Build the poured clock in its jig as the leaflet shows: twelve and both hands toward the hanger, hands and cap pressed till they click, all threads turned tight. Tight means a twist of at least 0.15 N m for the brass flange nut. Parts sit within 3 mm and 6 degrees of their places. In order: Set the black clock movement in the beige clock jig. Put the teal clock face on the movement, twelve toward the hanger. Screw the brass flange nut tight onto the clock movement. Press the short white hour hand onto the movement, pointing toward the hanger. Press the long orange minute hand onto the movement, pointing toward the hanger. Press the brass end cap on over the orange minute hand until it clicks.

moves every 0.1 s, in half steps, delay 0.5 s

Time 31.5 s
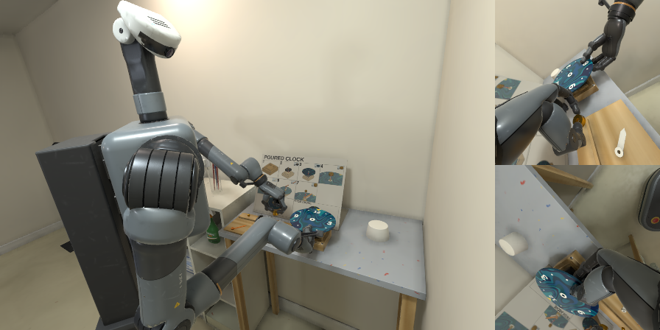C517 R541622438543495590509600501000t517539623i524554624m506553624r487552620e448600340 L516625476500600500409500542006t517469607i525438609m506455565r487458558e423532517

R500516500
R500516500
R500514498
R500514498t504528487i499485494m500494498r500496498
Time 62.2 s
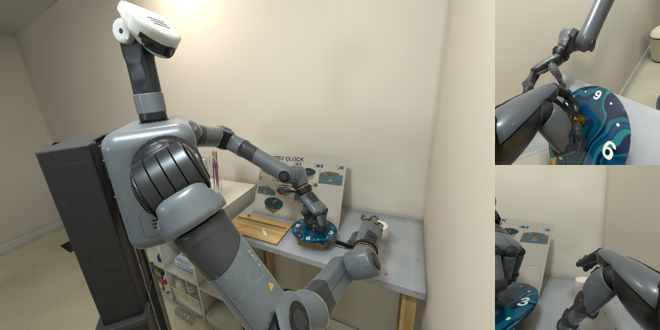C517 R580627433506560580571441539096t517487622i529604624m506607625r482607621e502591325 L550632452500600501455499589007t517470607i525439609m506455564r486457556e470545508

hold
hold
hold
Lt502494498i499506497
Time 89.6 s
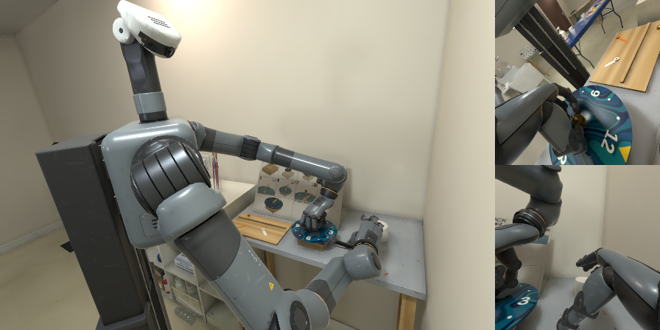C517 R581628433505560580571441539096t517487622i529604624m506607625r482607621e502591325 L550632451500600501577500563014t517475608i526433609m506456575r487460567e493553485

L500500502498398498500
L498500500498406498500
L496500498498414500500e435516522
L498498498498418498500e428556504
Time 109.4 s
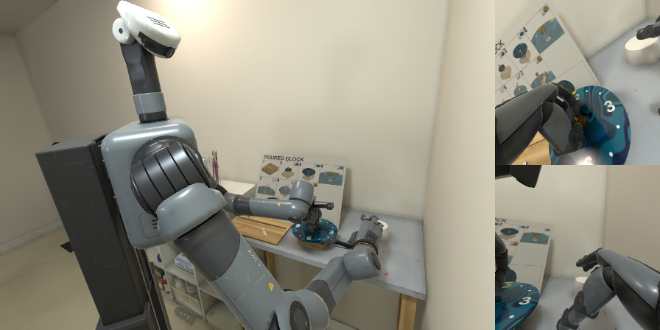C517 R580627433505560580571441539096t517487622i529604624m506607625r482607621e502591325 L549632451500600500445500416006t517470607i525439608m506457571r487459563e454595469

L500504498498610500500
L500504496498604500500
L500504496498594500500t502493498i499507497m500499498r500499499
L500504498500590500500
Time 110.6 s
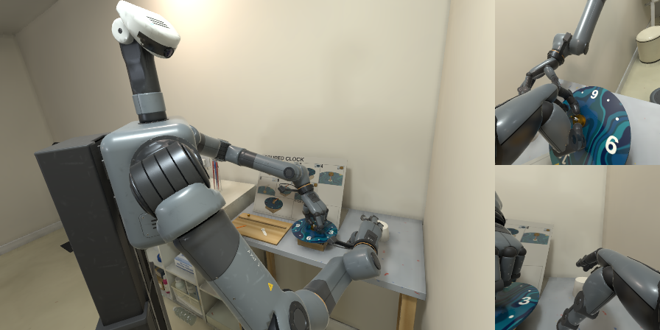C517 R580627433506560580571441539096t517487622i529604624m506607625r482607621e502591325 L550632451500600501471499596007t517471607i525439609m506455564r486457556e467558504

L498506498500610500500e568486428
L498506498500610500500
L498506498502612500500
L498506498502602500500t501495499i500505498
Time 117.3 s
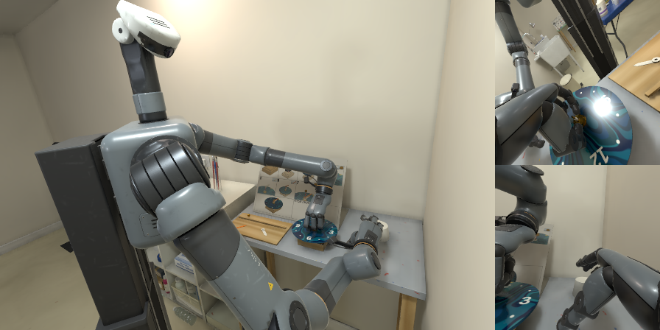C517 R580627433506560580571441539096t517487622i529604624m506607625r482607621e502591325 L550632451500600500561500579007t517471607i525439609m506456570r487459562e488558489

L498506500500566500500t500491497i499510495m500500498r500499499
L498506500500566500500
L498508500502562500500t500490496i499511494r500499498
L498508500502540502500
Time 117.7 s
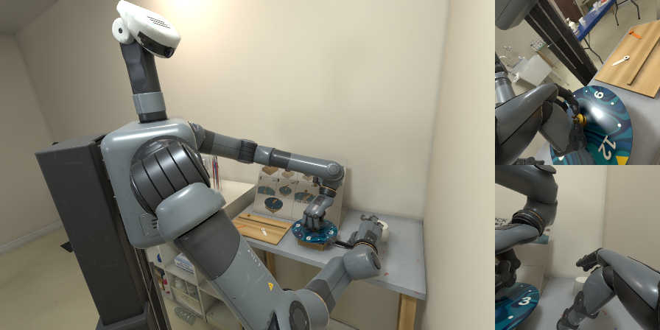C517 R580627433506560580571441539096t517487622i529604624m506607625r482607621e502591325 L549632451501600500588500547007t518471607i525439609m506456569r487459561e494556482

L500506500500516502500t500488496i499512494m500500499
hold
Lt500487496i499513493m500500498r500500499
hold
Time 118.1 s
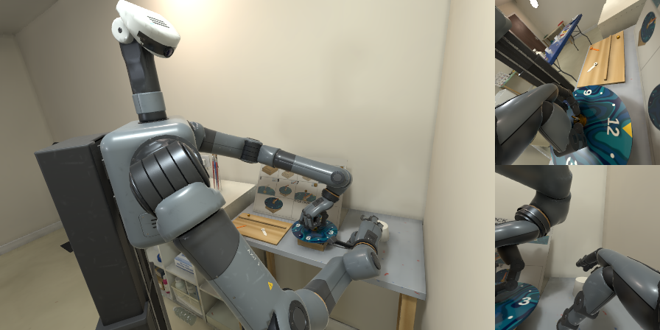C517 R580627433506560580571441539096t517487622i529604624m506607625r482607621e502591325 L549632451501600500600499502007t518471607i525439609m506456567r487458560e497555477

Lt500486495i499515492
hold
Lt500485494i499516491m500499499r500500499
hold
hold
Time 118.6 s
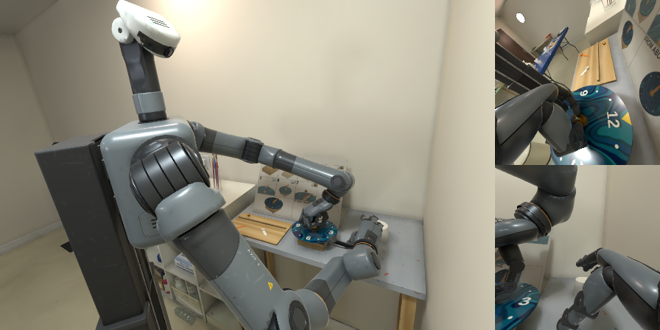C517 R580627433506560580571441539096t517487622i529604624m506607625r482607621e502591325 L549632451500600500600500496007t518471607i525439609m506456565r487458558e498554476

Lm500500499r500499499
hold
hold
Lt500486495i499515491
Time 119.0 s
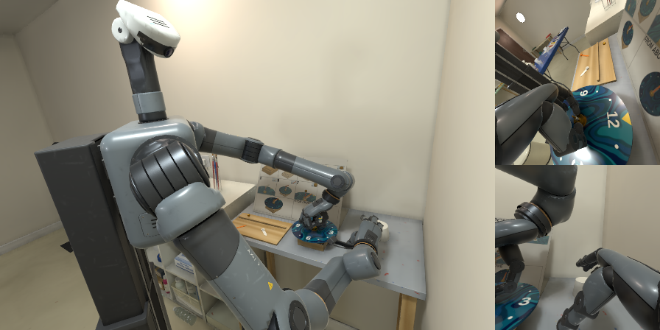C517 R580627433506560580571441539096t517487622i529604624m506607625r482607621e502591325 L549632451500600500600500496007t518471607i525439609m506455565r487458557e498554476

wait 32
Lt499486496i499516490
hold
hold
hold
hold
hold
hold
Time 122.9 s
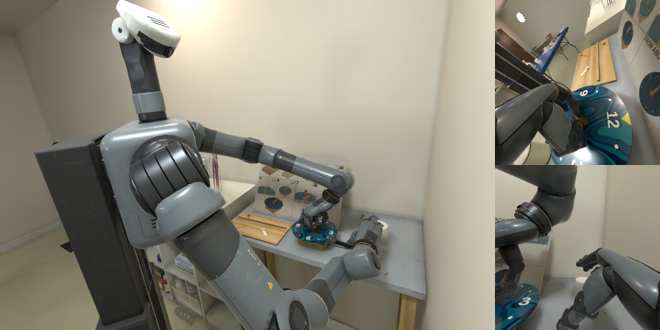C517 R580627433506560580571441539096t517487622i529604624m506607625r482607621e502591325 L549632451500600500600500496007t517470607i525439609m506455564r486457556e498554476

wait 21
L500506500t500492498i499511494
L500504500t500498500i500503499
Lt500501500i500499500
L500500500t500502500i500498500
L500484500t500503501i500498500e506478508
L498464500500500500500t500501500i500499500e507462518
L494454504500490500500t500499500i500499500m500501504r500502504e499466528
L488460506500476500500m500501507r500503506e487480534
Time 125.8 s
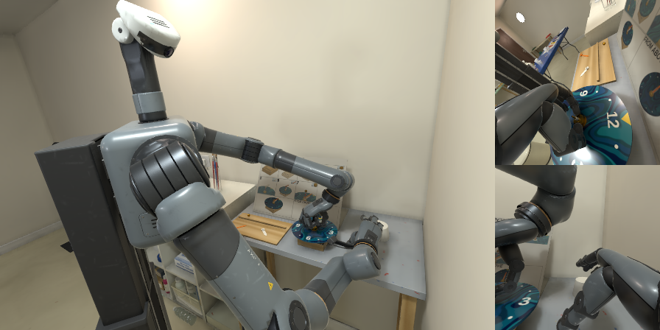C517 R580627433506560580571441539096t517487622i529604624m506607625r482607621e502591325 L549632451500600500600500496007t517471607i525438609m506455564r486457556e498554476

L476476513500448500500m500501507r500502507e470494549
L465492521498420502500m500500506r500501506e448500568
L459500527498408502500m500500504e431504578
L457502527498404502500m500500503r500500502e415502581
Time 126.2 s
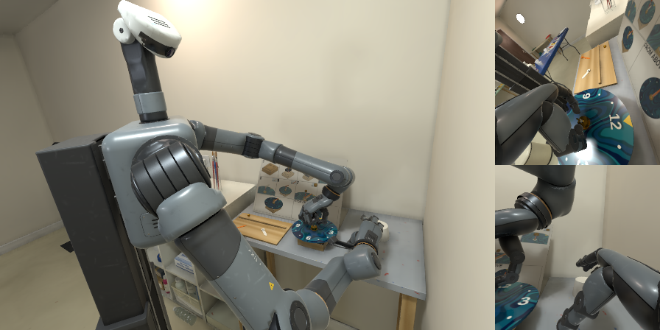C517 R581627433505560580571441539096t517487622i529604624m506607625r482607621e502591325 L549626451500600500600500498010t517472608i525436609m506456565r486458557e498549480

L455502525498402500500e407496579
L455502525498402500500r500500501e397488575
L457504525498402500500e394482565
L459506523498404500500e390474554
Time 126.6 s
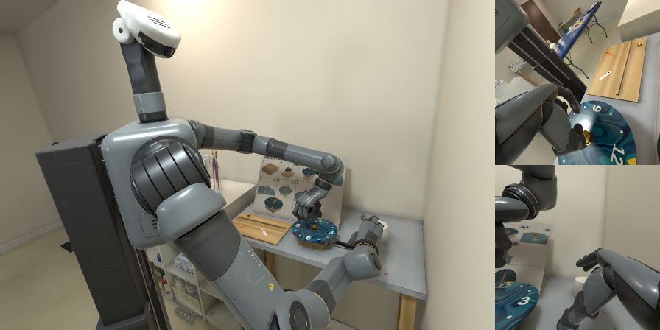C517 R581627433505560580571441539096t517487622i529604624m506607625r482607621e502591325 L542623455500600501588499548009t517471608i526436609m506457573r487460565e488548493

L459508523498404500500e390464544
L459512523498404500500e395456535
L459514523498408500500
L461516523498412500500
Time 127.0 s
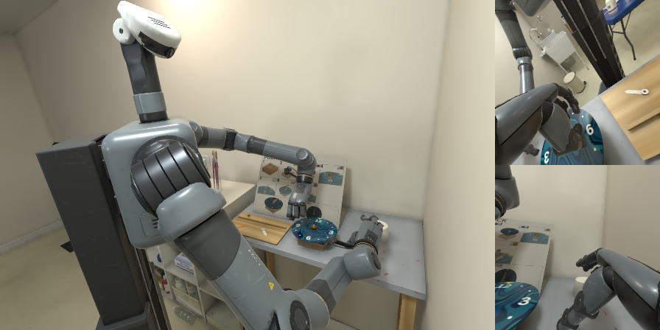C517 R580627433505560580571441539096t517487622i529604624m506607625r482607621e502591325 L533623460500600501534499594008t517471608i526436609m506457574r487460567e467545509

L465516521498422498500
L469514515498432498500e432496500
L472514513498438498500e430522494
L472516513500438498500
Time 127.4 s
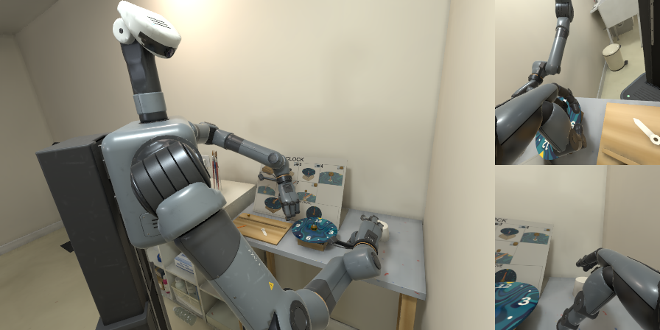C517 R580627433505560580571441539096t517487622i529604624m506607625r482607621e502591325 L524626465499600501465499594008t517471608i526436609m506457574r487460567e446537517

L472518513500436498500
L471520515500434498500
L467522519500426500500
L465524523500412500500
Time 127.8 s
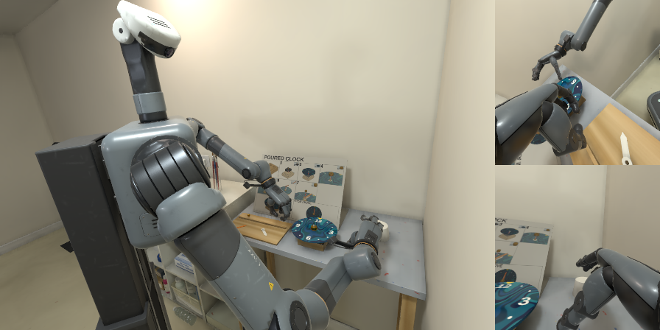C517 R581627433505560580571441539096t517487622i529604624m506607625r482607621e502591325 L517629469499600500422499562008t517471608i526436609m506457574r487460567e431535517

L461526527502408498500
L459526527502414498500
L463524525502428500500e454568436
L469522521502442502500e472550451
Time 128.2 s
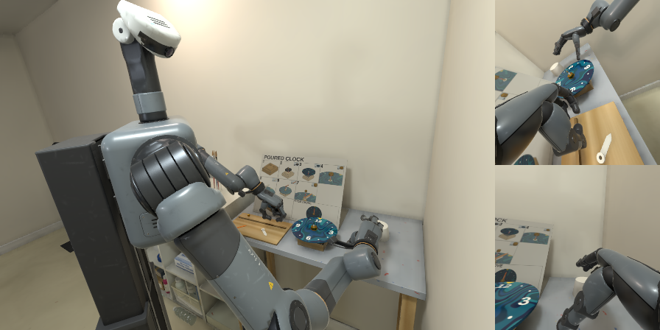C517 R580627433505560580571441539096t517487622i529604624m506607625r482607621e502591325 L511632471499600499402499518008t517471608i526436609m506457574r487460567e414547512

L480516513502462502500
L490508506
hold
L498502500502500500500
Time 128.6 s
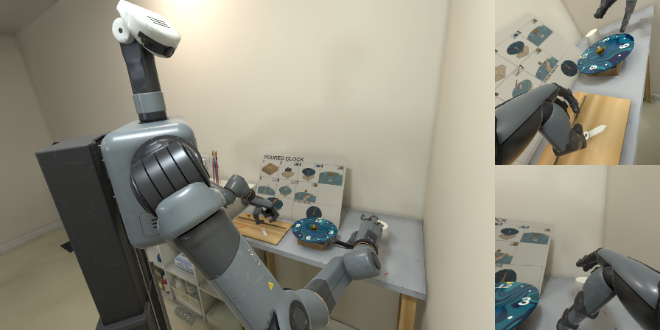C517 R580627433505560580571441539096t517487622i529604624m506607625r482607621e502591325 L503637476500600499409500458008t517471608i526436609m506457574r487460567e400564498

hold
hold
hold
hold
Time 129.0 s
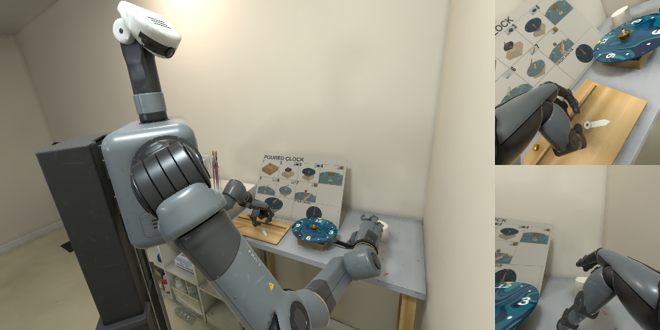C517 R580627433505560580571441539096t517487622i529604624m506607625r482607621e502591325 L500639478500600499418500443008t517471608i526436609m506457574r487460567e397568494

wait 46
L500512492
L498524486
L498526490
L498520496
L500510500
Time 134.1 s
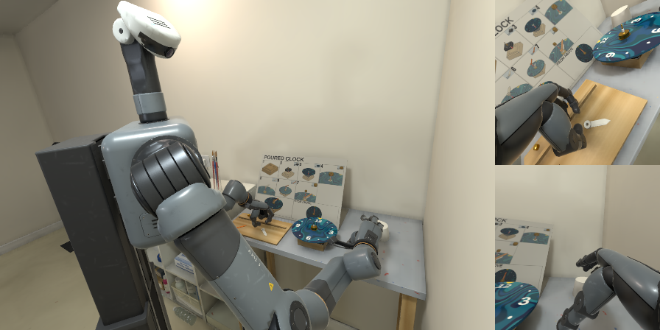C517 R580627433505560580571441539096t517487622i529604624m506607625r482607621e502591325 L500639478500600500418500443008t517471608i526436609m506457574r487460567e397569494

hold
L500500500
Lt500498500i500503500
Lt500496500i499505500
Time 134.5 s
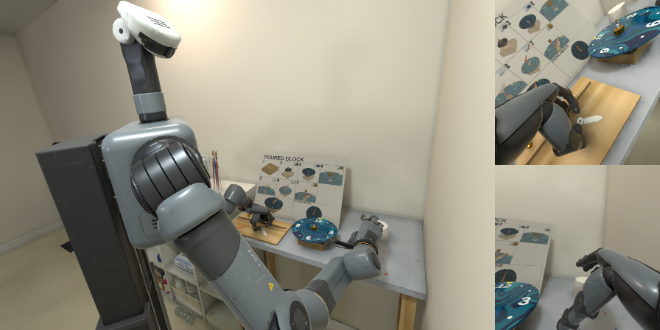C517 R580627433505560580571441539096t517487622i529604624m506607625r482607621e502591325 L500644476500600500418500443008t517471608i526436609m506457574r487460567e398572492

Lt500496500i499505500
Li499505500
Lt500498500i499505500
Lt500501500i500503500
Lt501500499i500502498r500500499
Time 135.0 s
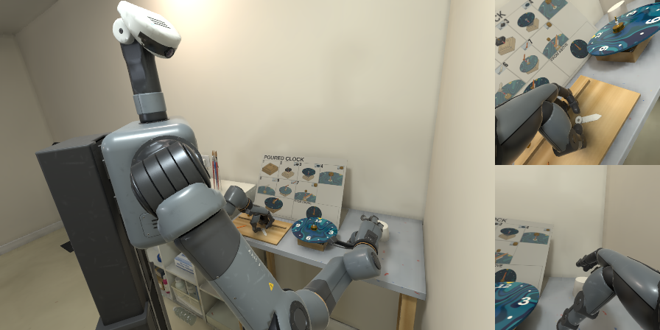C517 R580627433505560580571441539096t517487622i529604624m506607625r482607621e502591325 L500645476500600500418500443007t517470608i525438609m506457574r487460567e398572491

Lt501497498i500503497m500500497r500500497
Li500502498
Lt501495499i500504499m500500497r500500497
Lm500500497r500500497
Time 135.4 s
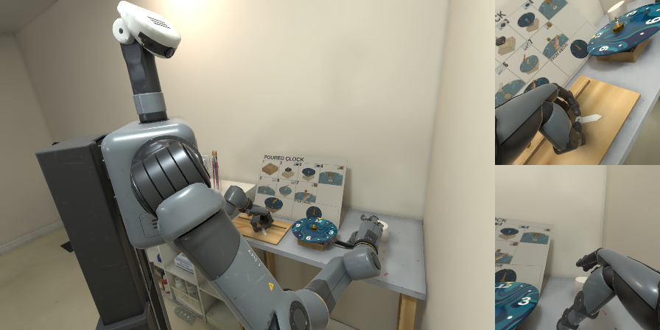C517 R580627433506560580571441539096t517487622i529604624m506607625r482607621e502591325 L500645476500600500418500443001t517468608i525443610m506457574r487460567e398572491

Lm500500497r500500497
Lt501496498m500500497r500500497
hold
Lm500500497r500499498
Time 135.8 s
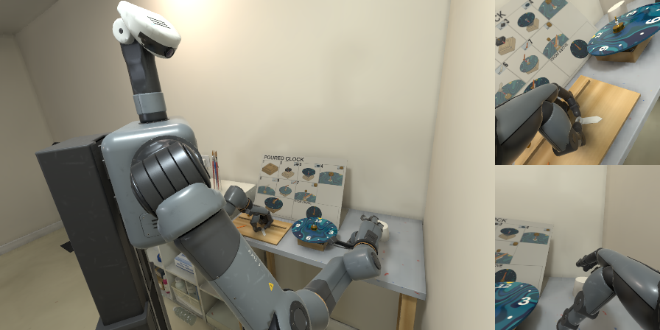C517 R580627433505560580571441539096t517487622i529604624m506607625r482607621e502591325 L500645476500600500418500443001t517468607i525444608m506457572r487460564e398572491

hold
hold
Lm500499499r500499499
hold
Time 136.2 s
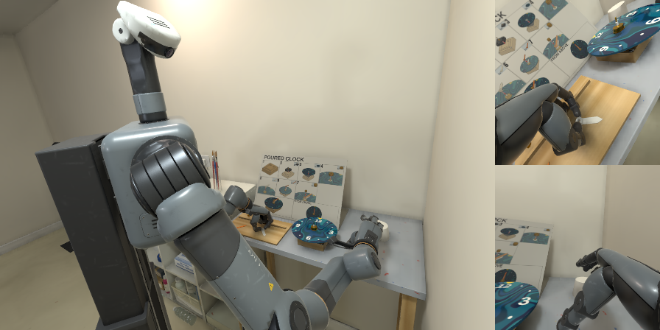C517 R580627433506560580571441539096t517487622i529604624m506607625r482607621e502591325 L500645476500600500418500443001t517468608i525444609m506456568r487460560e398572491

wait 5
L500480500
L502458498500504500500
L512454494500526500500e509460538
L522462489500552500500e524440557
L537468481500576500500e544420573
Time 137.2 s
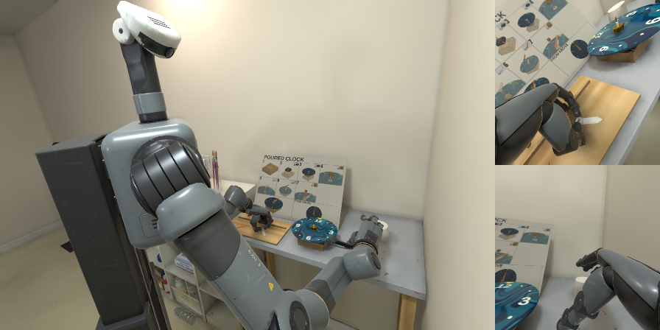C517 R580627433506560580571441539096t517487622i529604624m506607625r482607621e502591325 L500645476500600500418500443002t517468608i525444609m506456565r487458558e398572491

L545470477500592500500
L543474477500594500500
L539478477500586500500
L535480481498578500500
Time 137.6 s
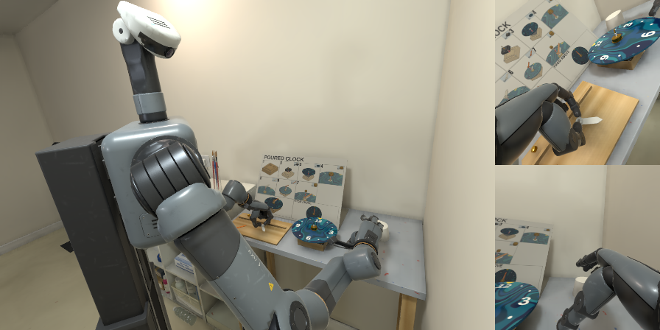C517 R580627433506560580571441539096t517487622i529604624m506607625r482607621e502591325 L501637475500600500411500455002t517468608i525444609m506455565r487458558e399564499

L530482487498568500500
L526482489498560498500
L526484489500558500500
L526488489500560500500
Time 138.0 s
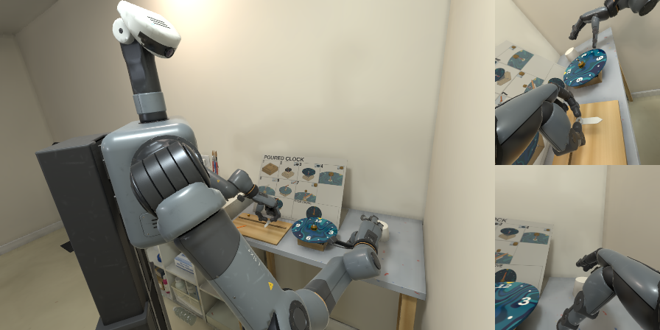C517 R581627433506560580571441539096t517487622i529604624m506607625r482607621e502591325 L510631470499600501402499518001t517468608i525444609m506455565r487458558e415545513

L526488487500562500500
L525488483500562500500
L531486479500574502500
L541484477500590502500
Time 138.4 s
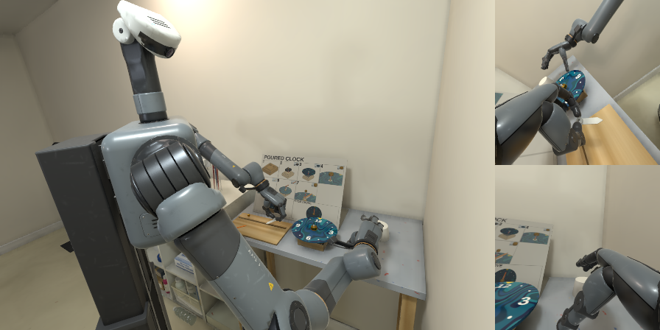C517 R580627433506560580571441539096t517487622i529604624m506607625r482607621e502591325 L516628468500600500422500562001t517468607i525444609m506455565r487458558e432533518

L547484474500600502500
L549488474500602502500
L547492474500604500500
L545496475502604500500
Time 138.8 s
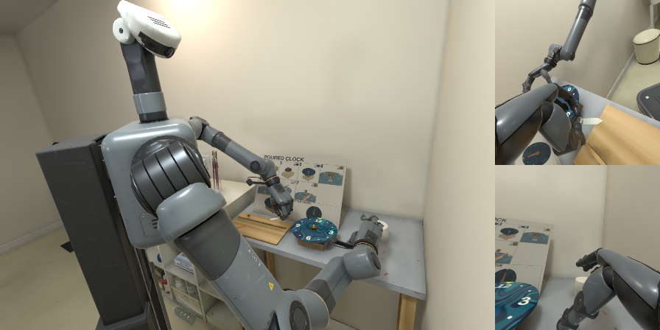C517 R580627433506560580571441539096t517487622i529604624m506607625r482607621e502591325 L522626465501600501458499591001t517468607i525444609m506455565r487458558e445535517

L543498477502602500500e615514426
L541498477502602500500
L543500477504596500500
L541502475504588500500
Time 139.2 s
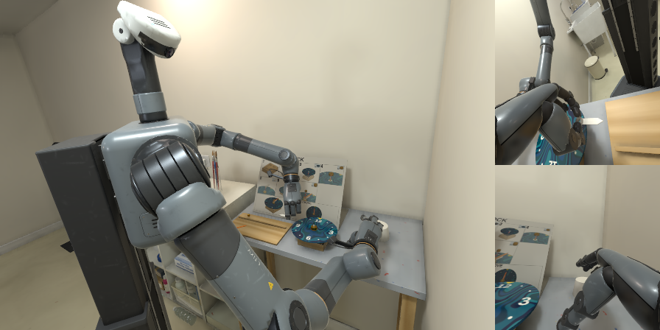C517 R581628433506560580571441539096t517487622i529604624m506607625r482607621e502591325 L532623460500600500529500596001t517468607i525444609m506455565r487458558e468545509

L537504479504576500500
L531508483502560498500
L520506489502538498500
hold
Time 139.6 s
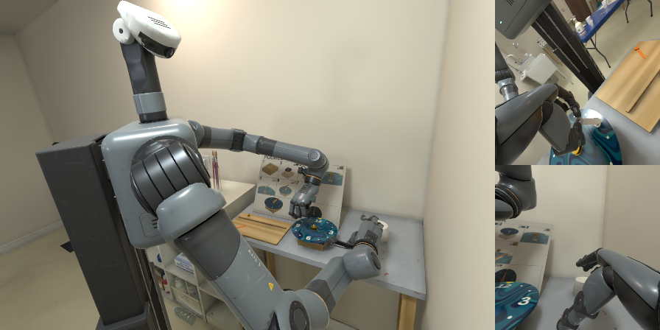C517 R581627433506560580571441539096t517487622i529604624m506607625r482607621e502591325 L541622455500600498587501549001t517468607i525444609m506455565r487458558e489548493

hold
hold
hold
hold
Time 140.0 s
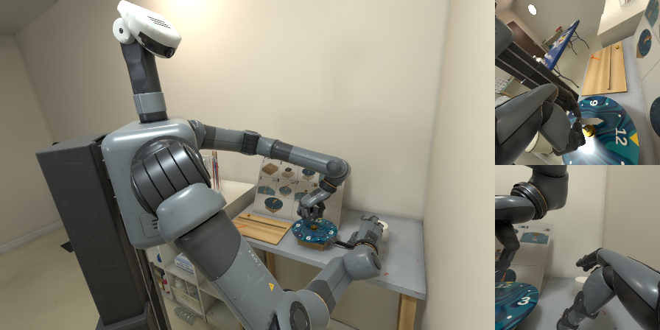C517 R581627433506560580571441539096t517487622i529604624m506607625r482607621e502591325 L548623451500600499600500500001t517468607i525444609m506455565r487458558e498548481

hold
hold
hold
hold
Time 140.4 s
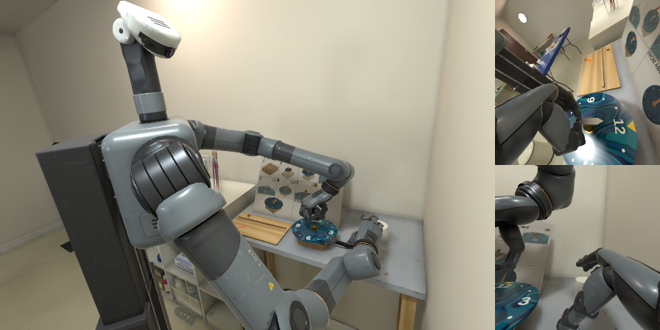C517 R580627433505560580571441539096t517487622i529604624m506607625r482607621e502591325 L549623451500600500600500497001t517468607i525444609m506455565r487458558e498548480

L500500500
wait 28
L500504500
L500506500
L500506500
L500506500
L500508500e504496496
L498508500
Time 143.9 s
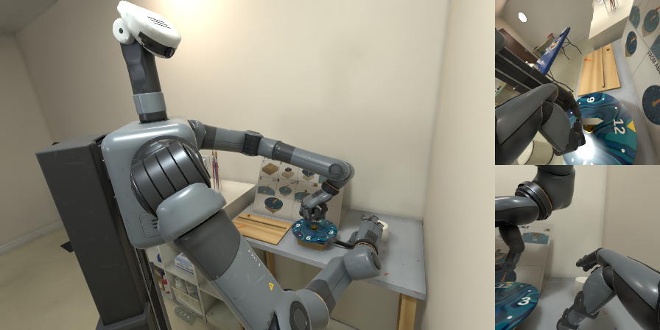C517 R580627433505560580571441539096t517487622i529604624m506607625r482607621e502591325 L549624451500600500600500497001t517468607i525444609m506455565r487458558e498548480

L500508500
L500510500
L500508500
hold
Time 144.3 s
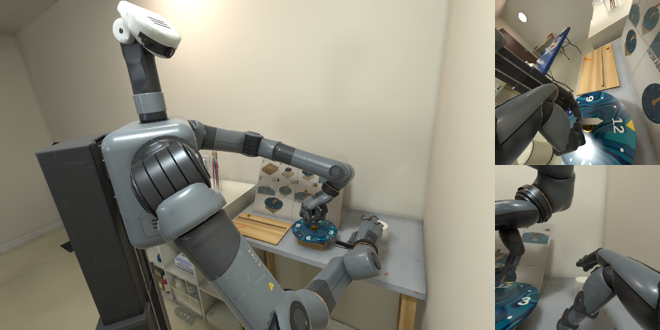C517 R580627433506560580571441539096t517487622i529604624m506607625r482607621e502591325 L549625451500600500600500497001t517468607i525444609m506455565r487458558e499549479

L500504498
L500504498
L500504500t501497499i500504497
L500502502
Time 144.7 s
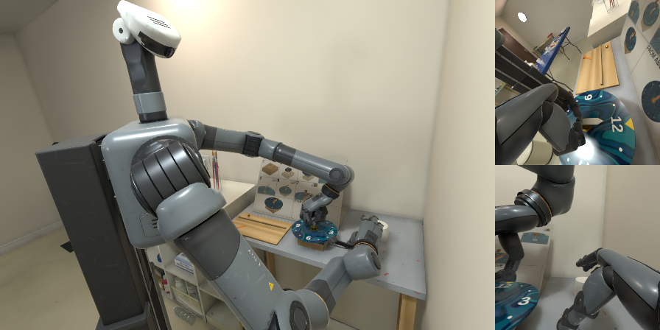C517 R580627433505560580571441539096t517487622i529604624m506607625r482607621e502591325 L549627451500600500600500497001t517468607i525444609m506455565r487458558e499549479

hold
L498502502
L498500500
L498500498
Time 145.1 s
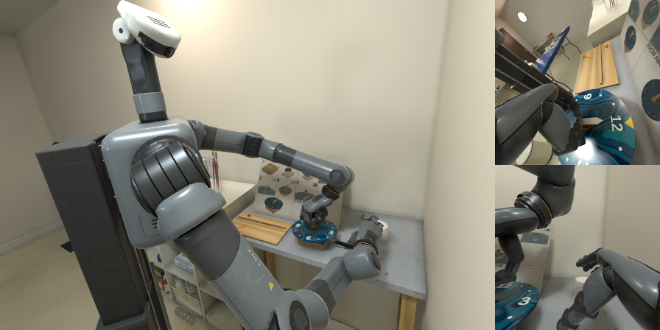C517 R580627433506560580571441539096t517487622i529604624m506607625r482607621e502591325 L549628451500600500600500497002t517468608i525444609m506455565r487458558e499549478

hold
L500500498
L502500498
L502500500
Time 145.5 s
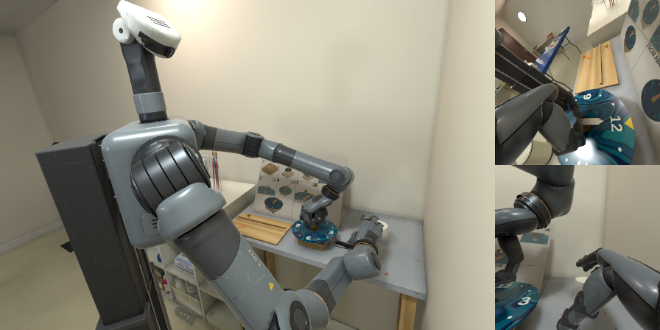C517 R580627433505560580571441539096t517487622i529604624m506607625r482607621e502591325 L549628451500600500600500497002t517469608i525445608m506455565r487458558e499550479

hold
L500500502
hold
L500502500
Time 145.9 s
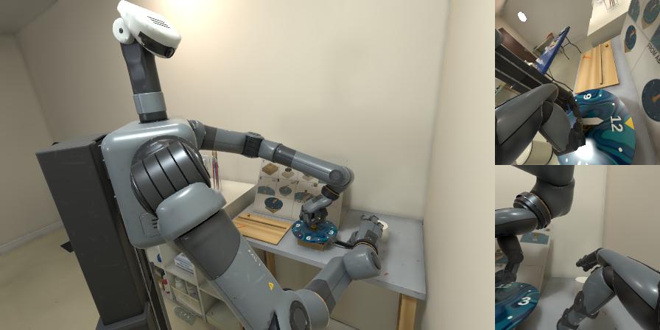C517 R580627433505560580571441539096t517487622i529604624m506607625r482607621e502591325 L549628451500600500600500497002t517469608i525444608m506455565r487458558e499550478

Lt500495498i500503499
hold
hold
hold
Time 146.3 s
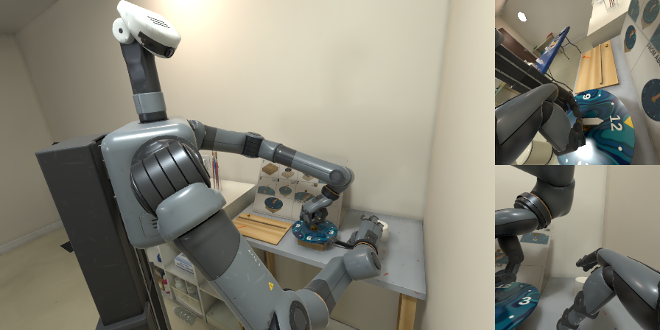C517 R580627433505560580571441539096t517487622i529604624m506607625r482607621e502591325 L549628451500600500600500497002t517469608i525444608m506455565r487458558e499550478

hold
hold
hold
hold
